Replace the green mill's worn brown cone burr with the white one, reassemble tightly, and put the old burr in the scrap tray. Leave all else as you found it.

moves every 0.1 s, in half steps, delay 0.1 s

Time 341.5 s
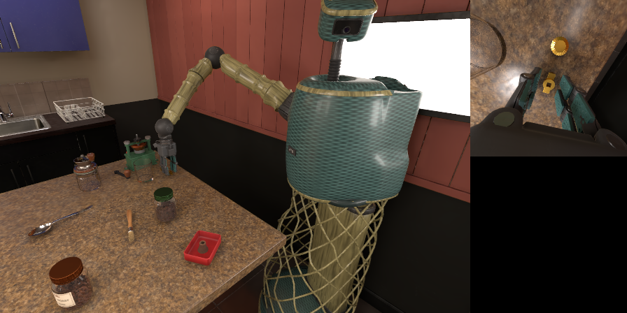C525 R413658544500600500571500571023e472525618

hold
hold
hold
R500480500
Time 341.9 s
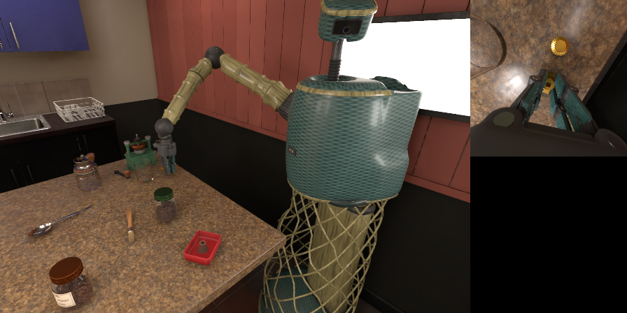C525 R413657544500600500571500571018e472525618

R502458499500498500500
R502434499500482500500
R502416499500464500500
R502404499500456500500
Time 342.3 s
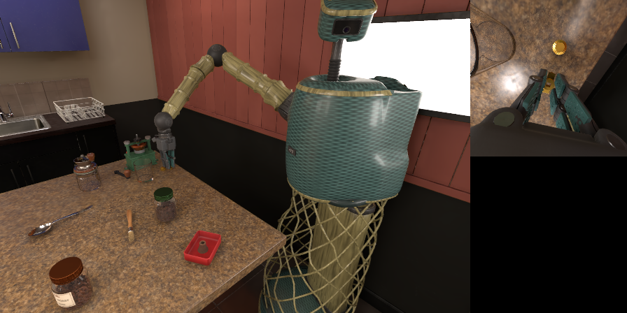C525 R413645545500600500561500579018e477521622

R500400500500454500500
R493400504500454500500
R482402510502456499500
R462414520502456499500
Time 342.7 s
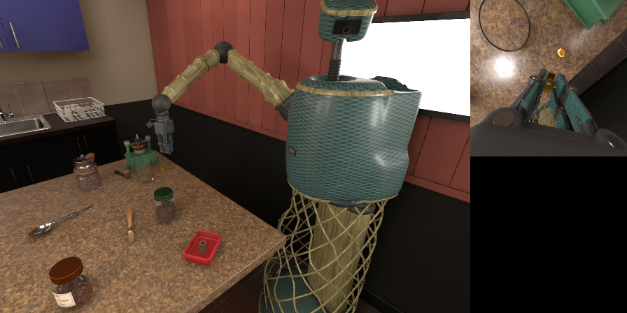C525 R411623546500600500531500595018e484518629

R443428531500456500500
R427452544500456500500
R418470551501456502500
R414480552501454502500
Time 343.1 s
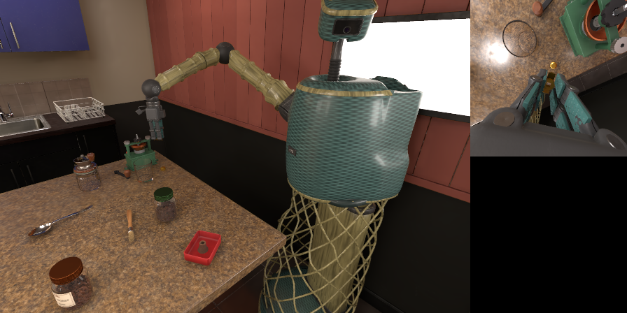C525 R396611554500600499498501600018e484521631

R412482551501454502500
R414482549501456502500
R415482551501456502500
R420486547501454502500
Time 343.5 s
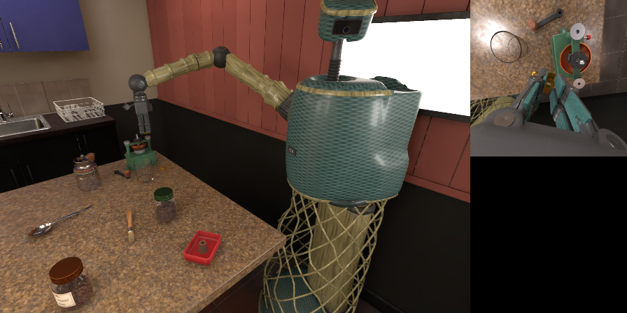C525 R377607565501600499465501594018e478526627

R428494541501454502500
R450510528503456503500
R473524514501458504500
R491520505500474503500
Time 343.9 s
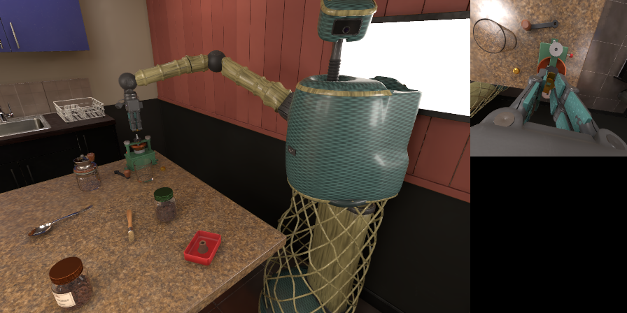C525 R366609572500600500436500577018e473531624

hold
hold
hold
R502510499
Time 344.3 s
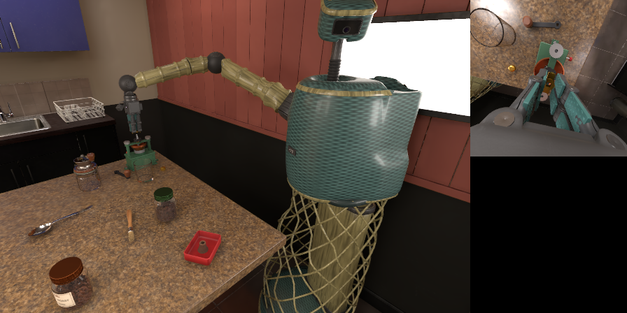C525 R366610572500600500433500574018e473531625

R502524499
R503530500
R502526499
R502514499
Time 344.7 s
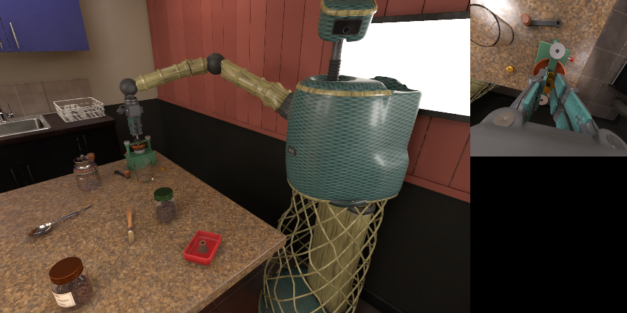C525 R366616572500600500433500574018e472533625

R502504499
hold
hold
R502506499
R502514499
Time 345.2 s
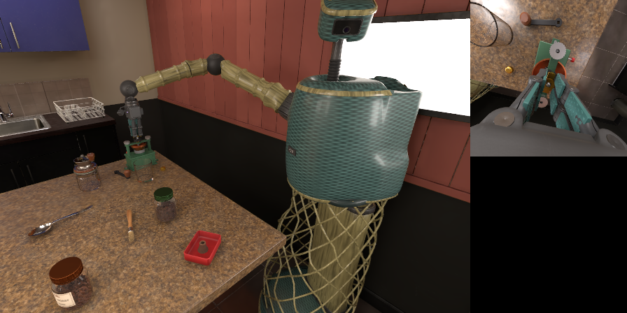C525 R366617572500600500433500575018e472534625

R502518499502500499500
R502514499
R502508499
hold
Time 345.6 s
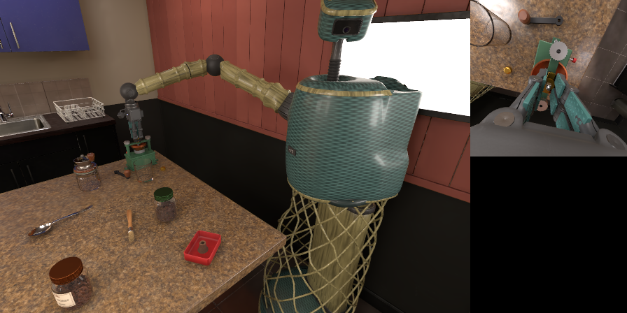C525 R366620572500600500433500575018e471535624

hold
R502502499
R502500499500500500513
hold
hold
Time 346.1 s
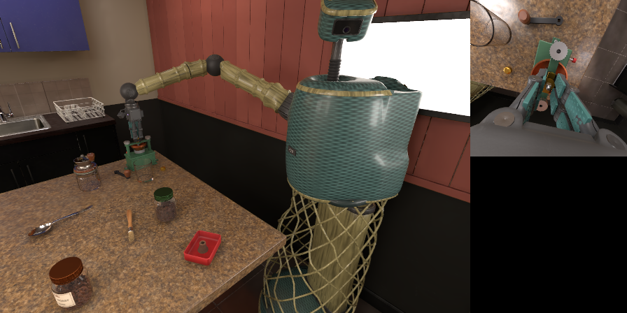C525 R366620572500600500433500574032e471535624

hold
R502494499
R502476499
R499458496
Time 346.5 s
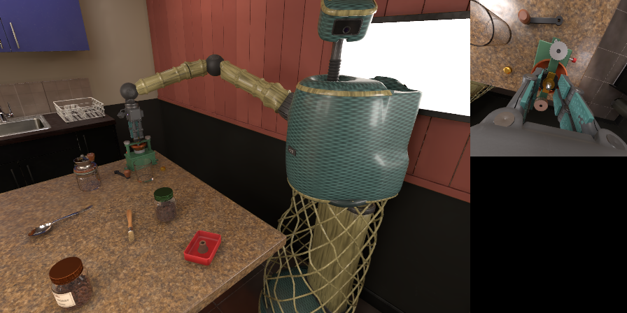C525 R366618572500600500433500574031e472534625

R489450478
R480454457500506500503
R466480433500536500500
R456510417500568500500
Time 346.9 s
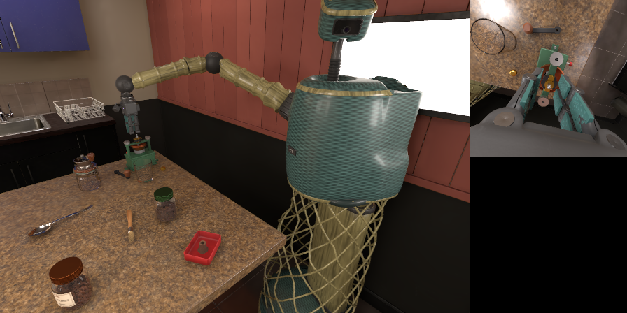C525 R361610564500600500442500581034e468531617

R452532413503584500500
R454540419501588502500
R463550432500588503500
R474558449498588501500
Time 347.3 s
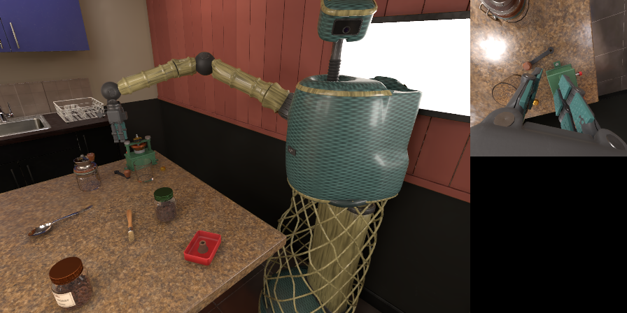C525 R352618547500600500502500600034e458532597

R482562465498588501500
R488562479500582500500e482512458
R495562491501552502500
R499560493
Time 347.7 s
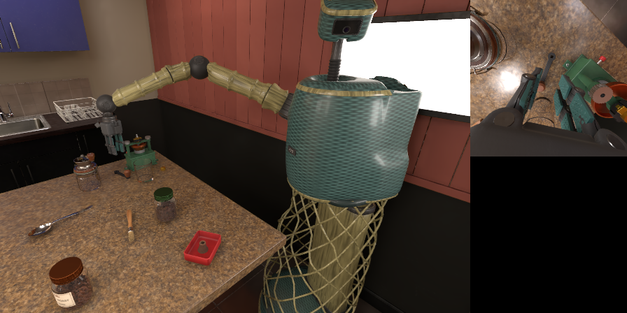C525 R349632542500600500554499584034e453535588

R500562497
R500560500500500500500
R500552500
R502542499
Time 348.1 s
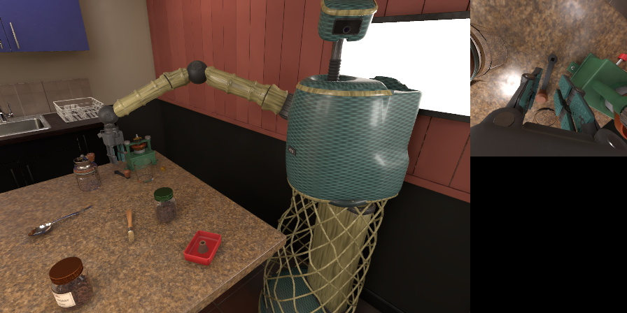C525 R349645542500600501555499584034e451542587

R502520499
hold
R502496499
hold
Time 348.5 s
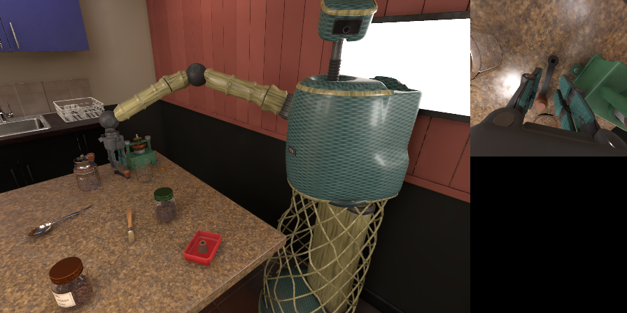C525 R349648542500600500555500584034e450543587

R502502499
R500518497
R499534498
R499540498
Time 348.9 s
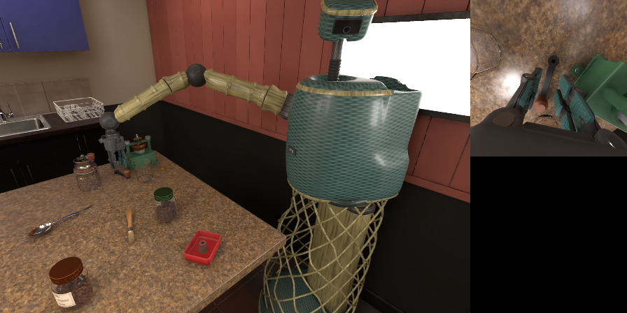C525 R349652542500600501555499584034e450545586

R499536498
R502530499
R502524499
R503514497
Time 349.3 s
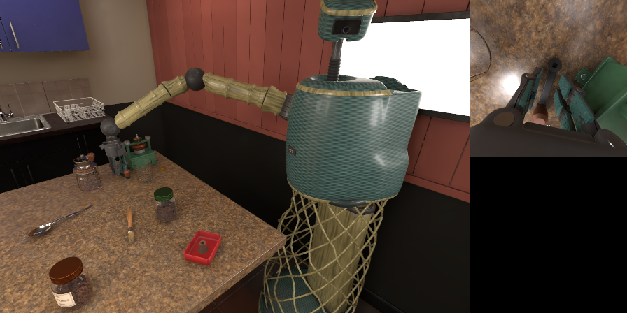C525 R348659542500600500555499584034e448549585

hold
hold
R500498500498500501466
hold
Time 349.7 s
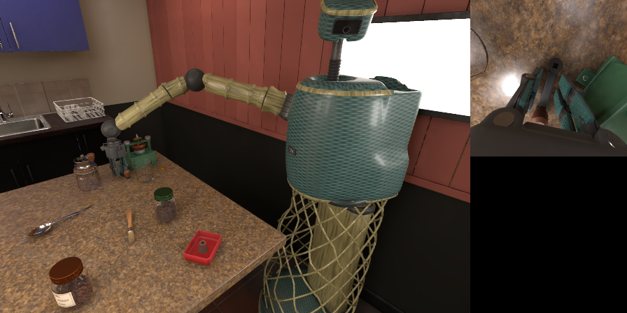C525 R348659542500600500555500584029e448550586

hold
hold
hold
hold
R502476499
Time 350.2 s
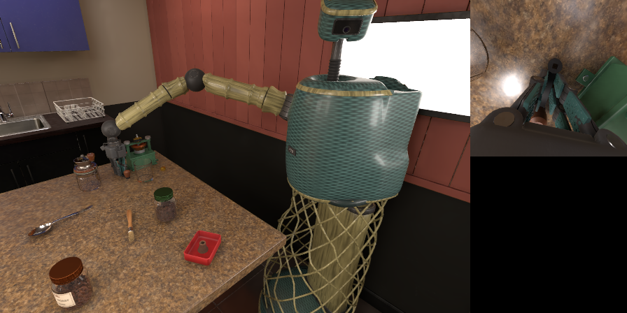C525 R348659542500600500555500584014e448550586

R502452499
R502422499
R503404497e515448503
R503390497
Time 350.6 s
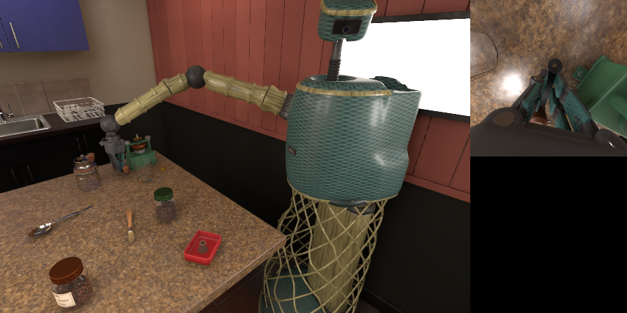C525 R348648542499600500555501584014e451541587

R504388502
R507390515
R513394528500508497500
R523410551500544497500
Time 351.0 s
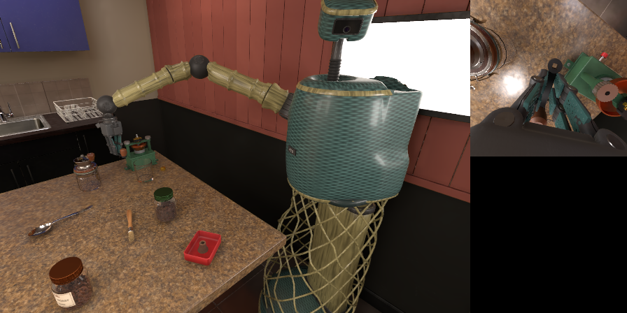C525 R349624544499600500555500583014e457530591

R532428572500580500500
R537446583500598500500e547442545
R536464582499604498500e545450536
R527494558500604497500
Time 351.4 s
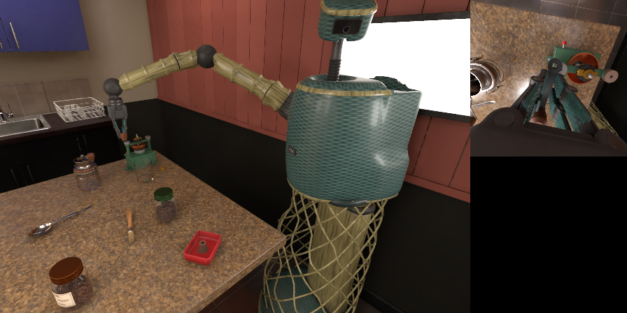C525 R356610559499600500592501539014e466518601

R515518531500602497500
R504520512502596499500
R501508502502592499500
R502498499500590500500
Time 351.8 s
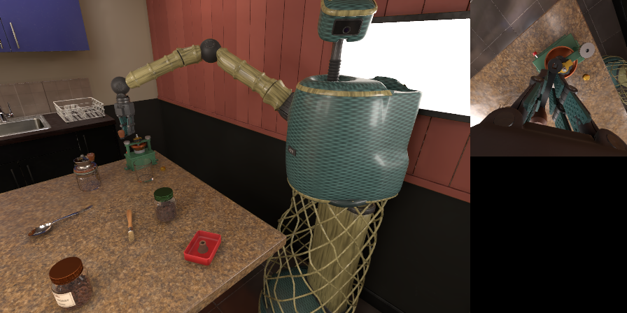C525 R359612566500600500594500466014e468514598

R502496499500584500500
R502498499500552500500
R500500497500518500500
hold
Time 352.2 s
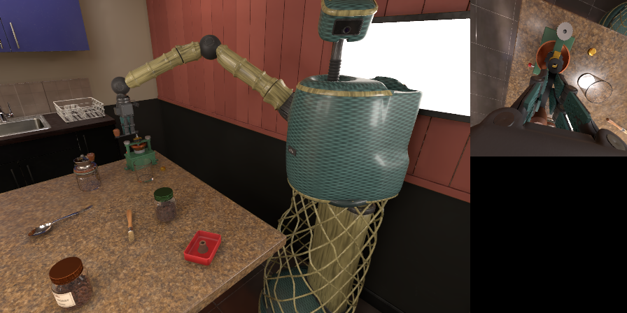C525 R359612566500600500567500426014e468511594

hold
R502506499
R502516499
R502522499
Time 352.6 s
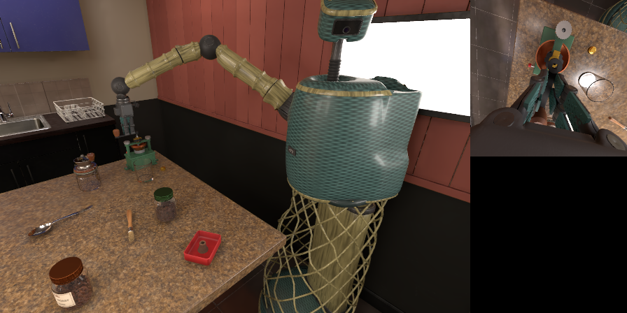C525 R359613566500600500567500426014e467512594

R502518499
R502510499
hold
R500498497
